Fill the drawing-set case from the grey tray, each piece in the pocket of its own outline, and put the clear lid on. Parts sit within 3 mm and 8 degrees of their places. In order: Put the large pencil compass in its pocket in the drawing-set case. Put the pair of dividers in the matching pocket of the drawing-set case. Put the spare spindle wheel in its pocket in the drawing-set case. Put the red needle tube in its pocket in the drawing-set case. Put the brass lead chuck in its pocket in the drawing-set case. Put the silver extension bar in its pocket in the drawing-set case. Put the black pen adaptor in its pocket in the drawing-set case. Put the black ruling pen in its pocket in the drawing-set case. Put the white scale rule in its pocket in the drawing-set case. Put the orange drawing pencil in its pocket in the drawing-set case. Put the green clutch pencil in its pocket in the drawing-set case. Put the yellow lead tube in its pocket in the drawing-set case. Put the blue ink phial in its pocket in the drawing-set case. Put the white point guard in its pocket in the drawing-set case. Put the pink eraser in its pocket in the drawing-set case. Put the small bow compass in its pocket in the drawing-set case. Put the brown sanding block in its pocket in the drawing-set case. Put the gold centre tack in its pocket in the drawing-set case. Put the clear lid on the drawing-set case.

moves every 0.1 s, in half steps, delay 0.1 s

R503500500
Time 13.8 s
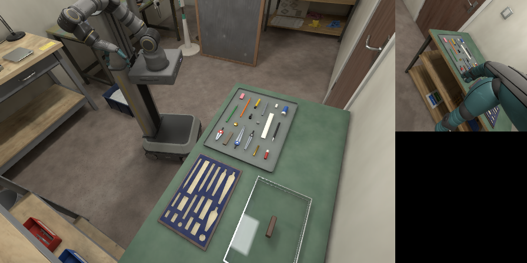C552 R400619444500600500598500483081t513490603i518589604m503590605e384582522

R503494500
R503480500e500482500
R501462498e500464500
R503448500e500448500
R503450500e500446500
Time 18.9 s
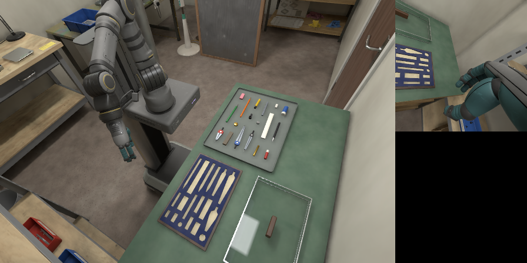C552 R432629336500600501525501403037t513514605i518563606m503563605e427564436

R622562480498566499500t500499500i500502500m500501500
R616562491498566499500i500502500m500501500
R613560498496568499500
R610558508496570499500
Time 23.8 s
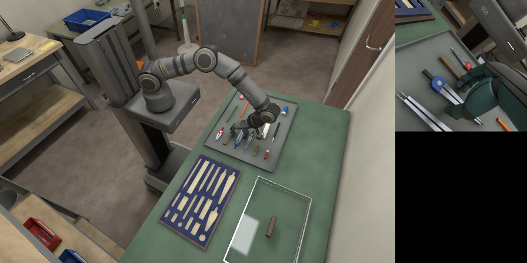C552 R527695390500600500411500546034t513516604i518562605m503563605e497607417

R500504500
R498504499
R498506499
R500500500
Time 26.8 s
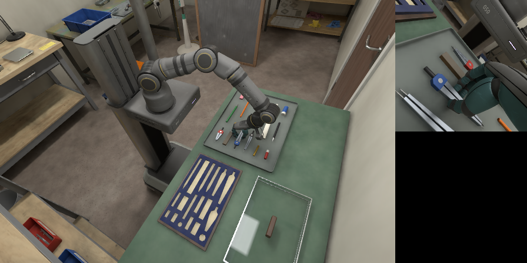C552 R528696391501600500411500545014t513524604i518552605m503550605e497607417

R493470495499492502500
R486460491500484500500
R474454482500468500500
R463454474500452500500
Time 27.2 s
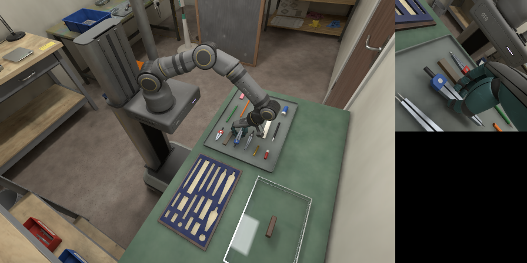C552 R526691390500600500409500540014t513524604i518552605m503550605e496604418

R454464469499436502500
R449478465499430502500
R447490464499426502500
R448496460500426500500
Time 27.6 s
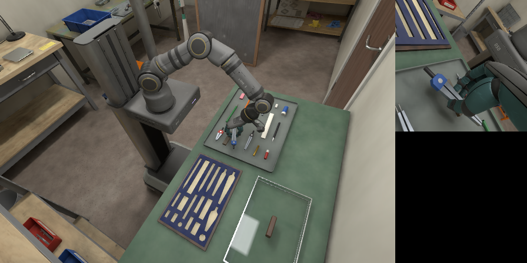C552 R519686385500600500400500506014t513524604i518552605m503550605e493596422

R450498461500426500500
R455498460500426500500
R457500459500428500500
R462500459500426500500
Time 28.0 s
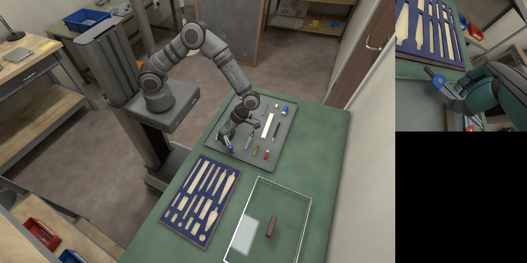C552 R510686378500600500407500463014t513524604i518552605m503550605e488588426

R464500457500428500500
R469498457497426501500
R472498454498428499500
R476498453498426499500
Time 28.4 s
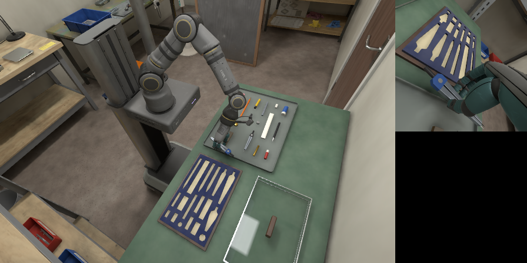C552 R505686371500600500431500427014t513524604i518552605m503550605e483582428

R482498451500428500500
R486500450500428500500t499507498i499496499
R490500450500428500500
R494500447500426500500
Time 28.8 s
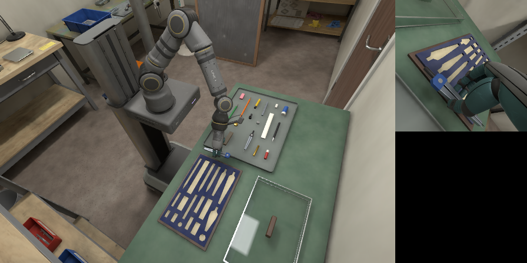C552 R502686363500600500468500405014t513524604i518552605m503550605e478578428

R498498446500426500500
R501498443500428500500
R506498443499428497500
R508498441499428497500e559558508
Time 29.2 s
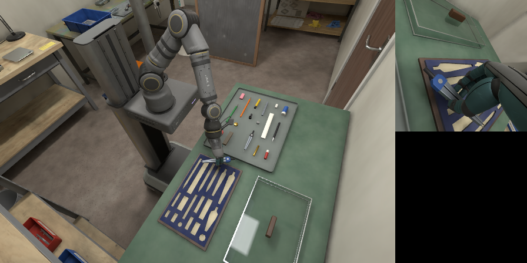C552 R501686354500600500511500401014t512524604i517552605m503551605e479578428

R513498441498426499500e557564491
R516496438498428499500e544556461
R519498437500428500500e529546436
R519498437501428498500e519542422
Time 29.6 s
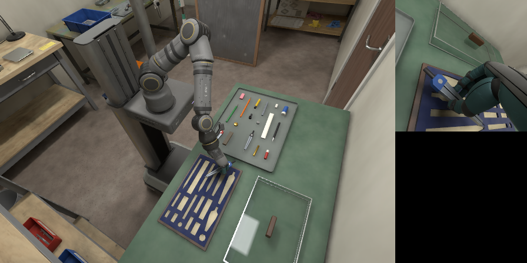C552 R503686344500600500551500414014t512524604i517552605m503551605e488588426

R520504439501430498500
R518512443501434498500
R516526455501450498500
R511536468500464500500
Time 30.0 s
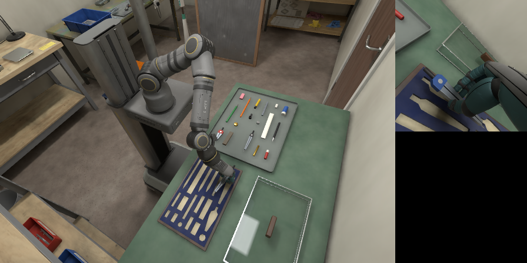C552 R507687334500600501581501442014t512524604i517552605m503551605e490595413

R506530483
R503516492498492499500
R499504497
hold
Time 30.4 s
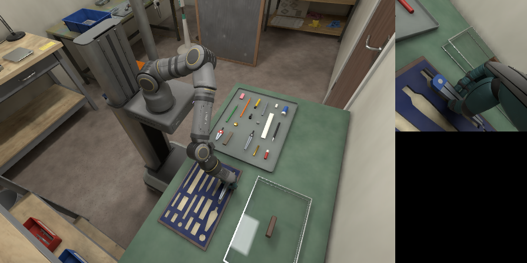C552 R508691331500600500588500452014t512524604i517552605m503551605e491600405

hold
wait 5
R502498501
hold
hold
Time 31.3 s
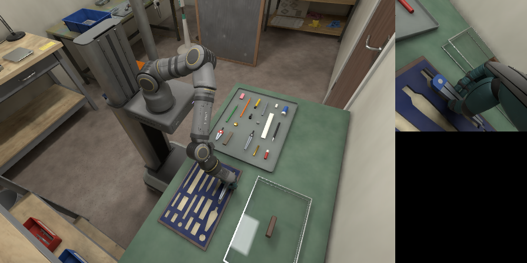C552 R508691331500600500588500452014t512524604i517552605m503551605e491600405

hold
R501502498503502499500
R503506497
R503508497503502499500
R503508499
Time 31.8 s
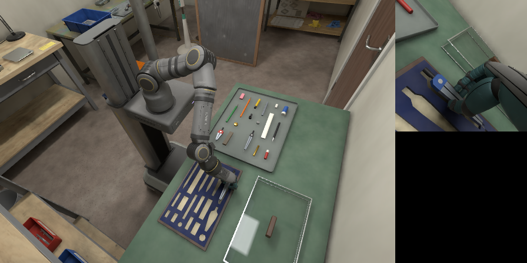C552 R508692331501600501587500451014t512524604i517552605m503551605e491601405

R500506500
Rt501505499i500497499m500498499
Rt500502500i500499500m500499500
Rt500499500i500501500m500501500
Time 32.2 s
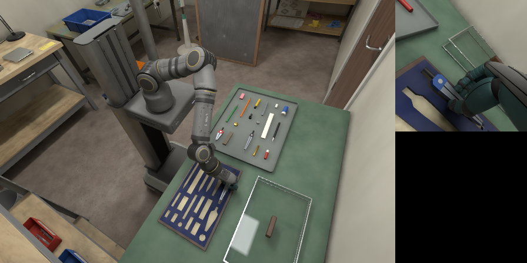C552 R508693331501600501587500451015t513524604i517552605m503551605e491601404

R500500500t500499500i500501500
Rt500498500i500502500m500502500
Rt500496500i500505500m500507500
Rt500497500i500505500
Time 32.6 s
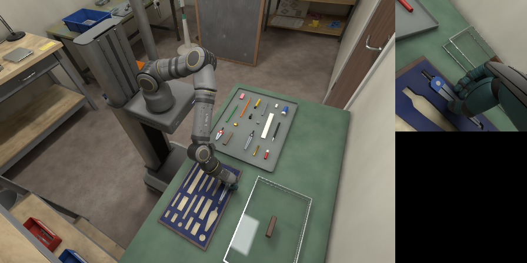C552 R508693331501600501587500451018t512522604i517554605m503553605e491601404

Ri500504500
hold
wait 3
R500490500
R500480500497500501500
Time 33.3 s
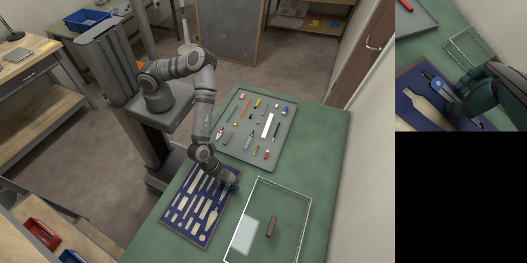C552 R508693331501600501587500451026t512520604i517558605m503558605e491602404

R507466511
R514460526t500502500i500498500m500499500e501472539
R531464556t501505499m500498499
R545476582t500502500i500499500m500499500
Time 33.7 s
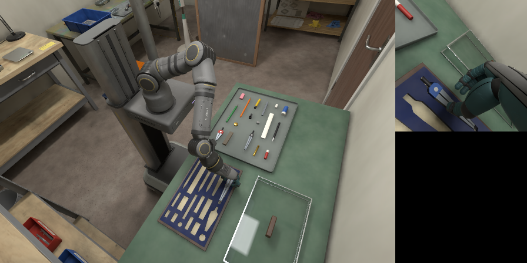C552 R510688334500600500587500451024t512521604i517558605m503558605e491598407

R558488604
R563496614e493468591
R566498617t500499500e490472592
R566500619e485476588
